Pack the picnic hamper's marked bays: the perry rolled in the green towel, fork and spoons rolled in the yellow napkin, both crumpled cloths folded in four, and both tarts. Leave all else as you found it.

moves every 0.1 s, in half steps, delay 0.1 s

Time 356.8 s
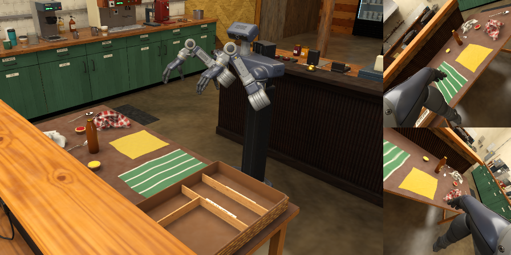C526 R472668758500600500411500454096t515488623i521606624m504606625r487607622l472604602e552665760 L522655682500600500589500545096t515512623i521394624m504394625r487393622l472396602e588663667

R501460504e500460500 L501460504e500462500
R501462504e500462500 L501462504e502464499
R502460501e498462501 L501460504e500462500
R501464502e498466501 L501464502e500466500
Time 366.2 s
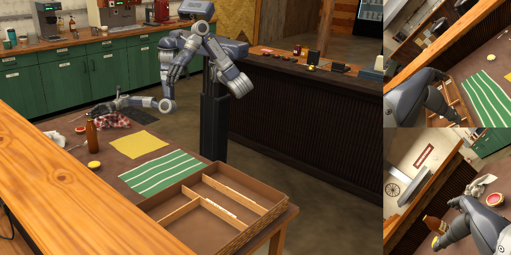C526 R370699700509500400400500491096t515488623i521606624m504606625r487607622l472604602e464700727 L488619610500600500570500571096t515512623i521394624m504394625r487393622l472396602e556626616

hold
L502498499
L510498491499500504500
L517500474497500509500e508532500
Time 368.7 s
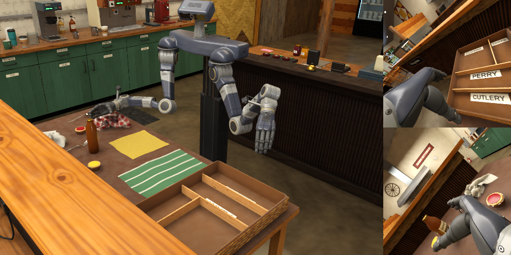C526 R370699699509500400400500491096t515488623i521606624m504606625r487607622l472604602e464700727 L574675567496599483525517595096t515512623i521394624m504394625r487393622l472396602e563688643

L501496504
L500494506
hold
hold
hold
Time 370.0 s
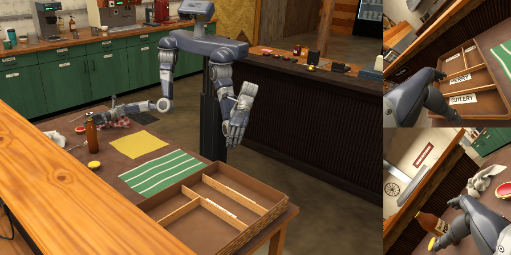C526 R366709684510500400400500490096t515488623i521606624m504606625r487607622l472604602e461698723 L546680586497599489543511589096t515512623i521394624m504394625r487393622l472396602e554696650

R496526451 L421512555506518498500
R499524448 L421512557506518498500
R503522447 L423512557506516498500
R506518450 L423514555506516498500
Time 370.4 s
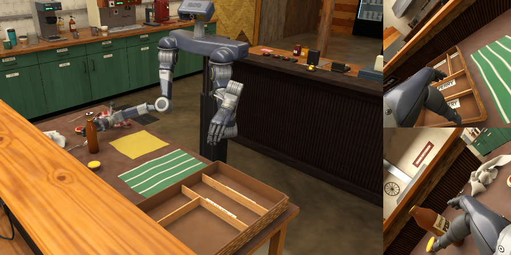C526 R365715672510500400400500490096t515488623i521606624m504606625r487607622l472604602e459696720 L528683598498600494555506583096t515512623i521394624m504394625r487393622l472396602e548700655

R507512454 L421514555506516498500
R504506459 L421512557506518498500
R504502465 L423512557506518498500
R504498472 L428512551504516499500e489506512
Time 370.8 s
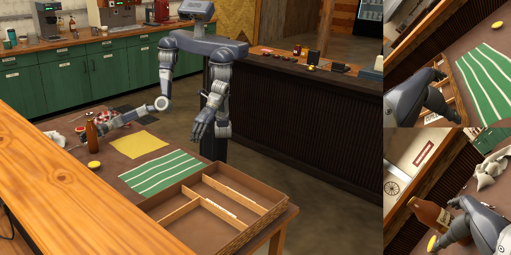C526 R366718661510500400400500490096t515488623i521606624m504606625r487607622l472604602e459693717 L508686612499600499567501574096t515512623i521394624m504394625r487393622l472396602e542703661

R504498484 L455506532502508499500e495502506
L487500512
R501498502
hold
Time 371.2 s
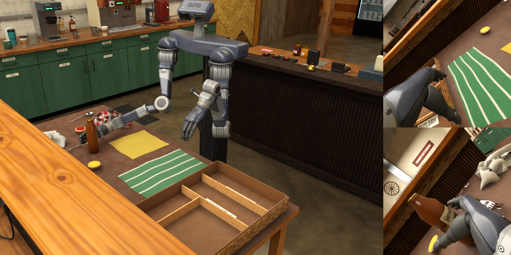C526 R366718659510500400400500490096t515488623i521606624m504606625r487607622l472604602e459692716 L502687616500600500570500572096t515512623i521394624m504394625r487393622l472396602e541704662

L502498501500502500500
hold
Rt500505501i500495501m500495500r500495500l500497502
L501500502
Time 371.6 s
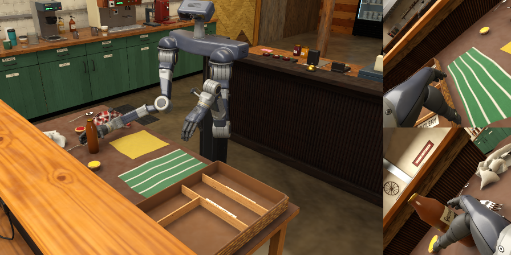C526 R366718659510500400400500490096t515488623i521605624m504606625r487606622l472604602e459692716 L503687616500600500570500571096t515512623i521394624m504394625r487393622l472396602e541704661

Rt500505501i500494501m500495500r500495500l500497502
Rt500506500i500495500m500495500r500495500l500496502
Rt500506500i500495500m500495500r500495500
Rt500505500i500496500m500495500r500495500l500497501
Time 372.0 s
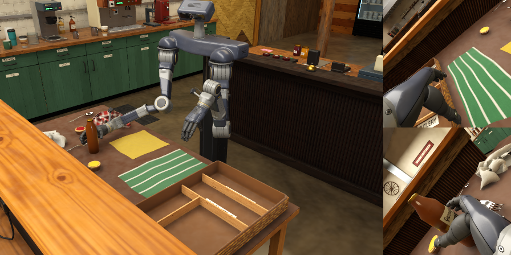C526 R366718659510500400400500490086t515496624i521597626m504599625r488599622l472599605e459692716 L503687616500600500570500571096t515512623i521394624m504394625r487393622l472396602e541704662

Rt500505500i500495500m500495500r500495500
Rt500506500m500495500r500495500l501500500
Rt500506500i500496500m500495500r500495500l501494503
Rt500505500i500496500m500495500r500495500l500485504
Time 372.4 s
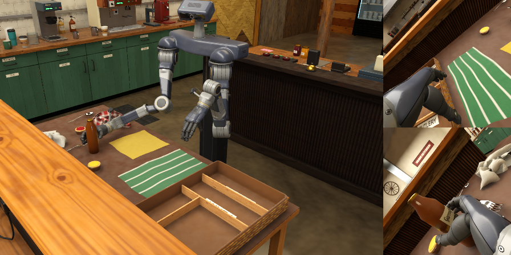C526 R366718659510500400400500490073t515503624i521591625m504592625r488592622l472597606e459692716 L503687616500600500570500571096t515512623i521394624m504394625r487393622l472396602e541704662

Rt500505500i500495500m500495500r500495500l500497501
Rt500505500i500496500m500495500r500495500l500498501
Rt500505500i500495500m500495500r500495500l500495500
Rt500504500i500495500m500495500r500495500l500493501
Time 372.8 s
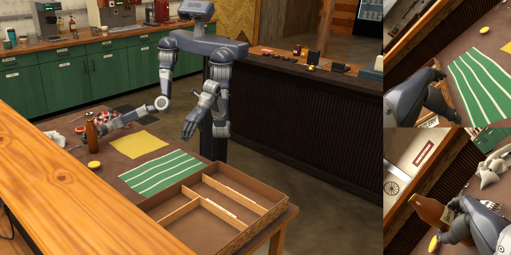C526 R366718659510500400400500490060t515510624i521585625m504585625r488585622l472587610e459692716 L503687616500600500570500571096t515512623i521394624m504394625r487393622l472396602e541704662

Rt500504500i500495500m500495500r500495500
Rt500499500i500495500m500495500r500495500l500497500
Ri500495500m500495500r500495500
Ri500495500m500495500r500495500l500497500
Ri501500500m500495500r500501500l500497500
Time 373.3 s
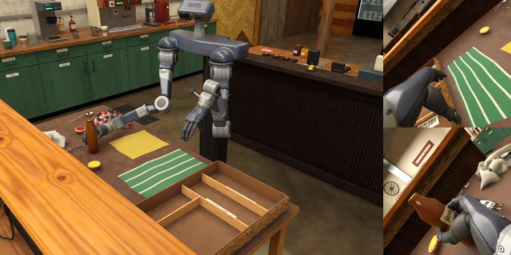C526 R366718659510500400400500490054t515510624i521578626m504579625r488579622l472581610e459692716 L503687616500600500570500571096t515512623i521394624m504394625r487393622l472396602e541704662

Rt500510500i500497500m500499500r500499500l500495500
Rt502528496i500488498m500496499r500497499
Rt503543489i499480495m500491497r500495499
Rt504544486i499478494m500489496r500494499
Rt503545485i499476493m500486496
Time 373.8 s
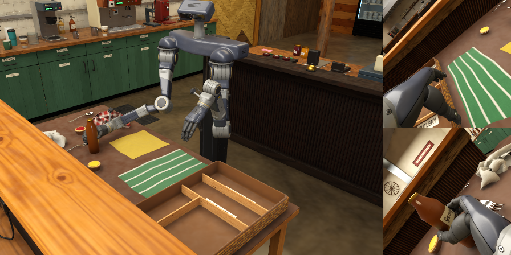C526 R366718659510500400400500490049t516513624i521576625m504577625r488578621l472577610e459692716 L503687616500600500570500571096t515512623i521394624m504394625r487393622l472396602e541704662

hold
Ri500475494l501498500
Rr501494499
R501490504
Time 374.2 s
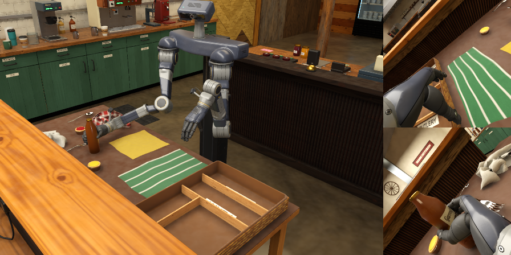C526 R366718659510500400400500490047t517514624i521577625m504577625r487577621l472577610e459692716 L503687616500600500570500571096t515512623i521394624m504394625r487393622l472396602e541704662

R501470504
R502456501t501543486e511490488
R508454500
R514460498505498503500
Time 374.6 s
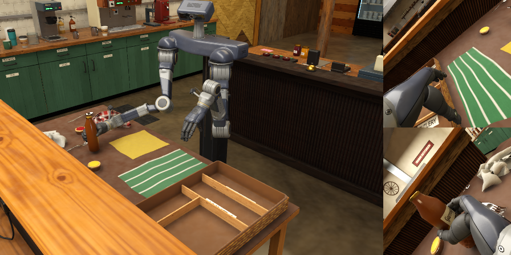C526 R366713659510501400400500490047t516514624i521576625m504577625r488578621l472577610e461692715 L502687616500600500570500571096t515512623i521394624m504394625r487393622l472396602e541704662

R522470496517492509500
R530480495525488513500
R534488496527490515500
R536490493529490514500
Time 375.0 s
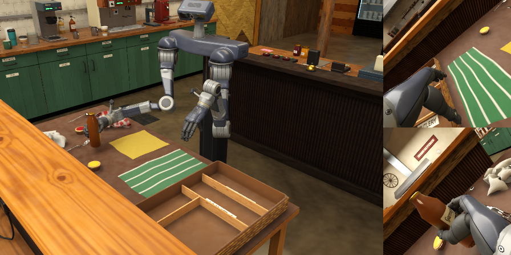C526 R371708658514513402401496485047t516514624i521576625m504577625r488578621l472577610e466692716 L503687616500600500570500571096t515512623i521394624m504394625r487393622l472396602e541704662

R538490493529488512500
R537490491527488513500
R537492491527490515500
R538492493527490515500e518500503
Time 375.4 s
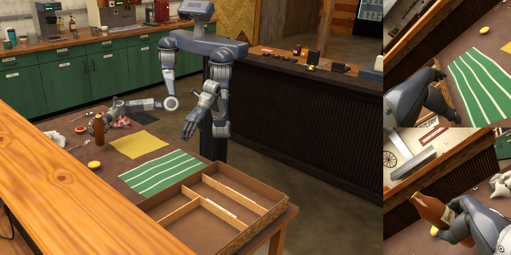C526 R379707656520536409404490475047t516514624i521576625m504577625r488578621l472577610e471694719 L503687616500600500570500571096t515512623i521394624m504394625r487393622l472396602e541704662

R538490493529488514500e516498499
R538490493529488512500e515498500
R538492493527488513500e515496500
R537492491527488515500t501544486l502498500
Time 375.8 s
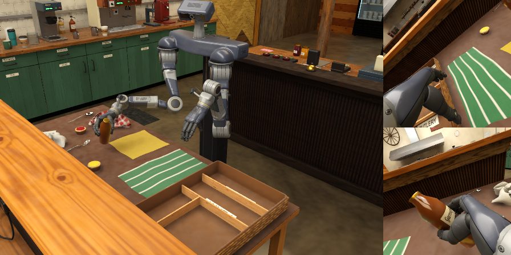C526 R388707654522557421407486465047t516514624i521576625m504577625r488578621l472577610e475694720 L503687616500600500570500571096t515512623i521394624m504394625r487393622l472396602e541704662

R537492491529488514500
R537492491529490512500
R539490490527490513500
R539490490527488515500
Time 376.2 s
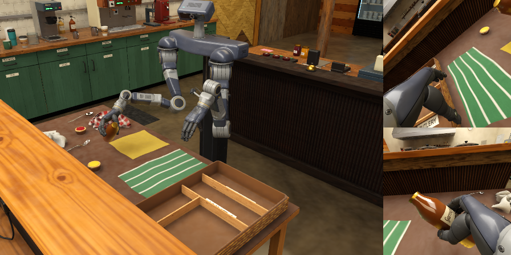C526 R396707652521575437412486454047t515514624i521576625m504577625r488578621l473577609e479693720 L503687616500600500570500571096t515512623i521394624m504394625r487393622l472396602e541704662

R538492493529488514500
R539492492529490512500
R539492490527490513500e515488489
R539494490527488515500e515488489
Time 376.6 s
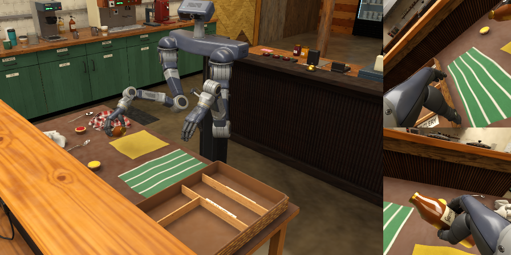C526 R405706650516590460419489443048t515514624i521576625m504577625r488578621l473577609e483692719 L503687616500600500570500571096t515512623i521394624m504394625r487393622l472396602e541704662

R539494490529488514500e514488490
R539494490529488512500e512488490
R539494490527488513500m501486497l500498500e512486490
R541494490527488515500
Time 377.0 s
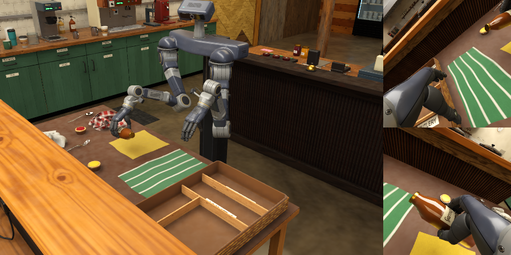C526 R413706648509597479424493435048t515514624i521576625m504577625r488578621l473577609e485690717 L503687616500600500570500571096t515512623i521394624m504394625r487393622l472396602e541704662

R539494490529490514500
R531494493522492510500
R514494498509496503500
hold
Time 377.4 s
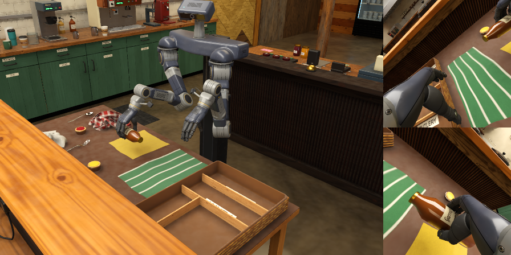C526 R420706646500600499430500429047t516514624i522576625m504577626r488578621l472578609e487688716 L503687616500600500570500571096t515512623i521394624m504394625r487393622l472396602e541704662

hold
hold
hold
R501494504
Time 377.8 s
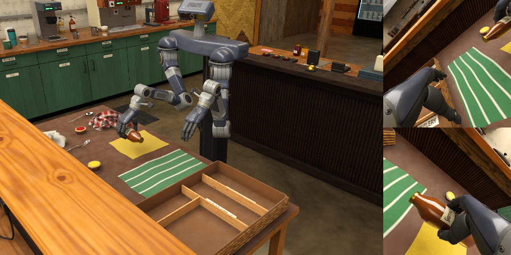C526 R420706646501600500430500428047t516514624i522576625m504577626r488578621l472578609e487687716 L503687616500600500570500571096t515512623i521394624m504394625r487393622l472396602e541704662

hold
hold
R499496504
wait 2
B498506500
